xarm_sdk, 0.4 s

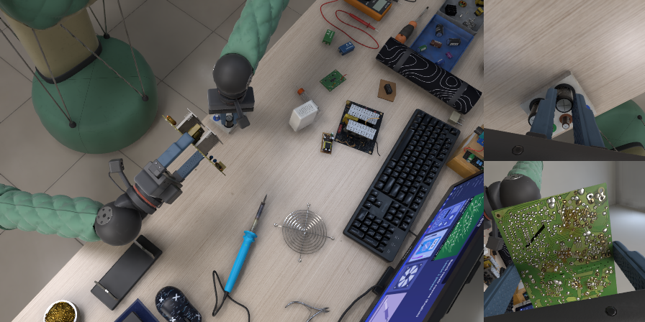R 835 -148 274, 3 96 29, 0 -29 96, 108. L 755 46 42, 0 1 -100, -64 -77 0, 20. Base. Camera 1111 -374 1036, -23 33 -92, 72 69 7
right.set_servo_cartesian([835.5, -147.5, 273.7, 73.1, -0.2, 178.4])
right.set_gripper_position(836)
left.set_servo_cartesian([755.5, 45.8, 41.7, -179.8, 0.3, -39.6])
left.set_gripper_position(155)
base.move(0.0, 0.0, 0.0)

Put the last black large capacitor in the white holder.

right.set_servo_cartesian([835.4, -147.4, 274.2, 72.9, -0.2, 178.4])
right.set_gripper_position(758)
left.set_servo_cartesian([755.6, 45.5, 41.4, -180.2, 0.3, -39.6])
left.set_gripper_position(271)
base.move(0.0, 0.1, 0.0)
